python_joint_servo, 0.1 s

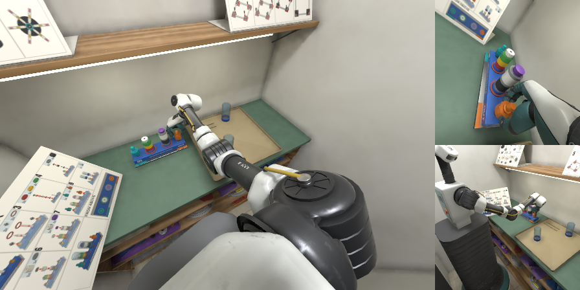R joints 48 8 56 37 -83 -56, 630 -221 79, 0 0 -100, 60 80 0, 29, tips 15 25 124, 24 70 125, 6 68 125, -10 40 64, -21 40 58. Torso joints 392. Base. Head -38 50. Camera 61 -51 669, 49 -39 -78, -62 -79 1
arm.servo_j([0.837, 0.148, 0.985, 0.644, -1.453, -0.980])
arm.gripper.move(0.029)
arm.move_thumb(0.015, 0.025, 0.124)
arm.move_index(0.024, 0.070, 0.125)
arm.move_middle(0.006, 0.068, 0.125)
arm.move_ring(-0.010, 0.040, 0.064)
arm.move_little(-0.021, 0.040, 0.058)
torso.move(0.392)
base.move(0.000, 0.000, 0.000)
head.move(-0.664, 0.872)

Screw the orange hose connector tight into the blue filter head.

arm.servo_j([0.715, 0.110, 1.185, 0.468, -1.360, -0.621])
arm.gripper.move(0.013)
arm.move_thumb(0.016, 0.037, 0.122)
arm.move_index(0.023, 0.064, 0.124)
arm.move_middle(0.006, 0.061, 0.124)
arm.move_ring(-0.010, 0.040, 0.061)
arm.move_little(-0.020, 0.040, 0.056)
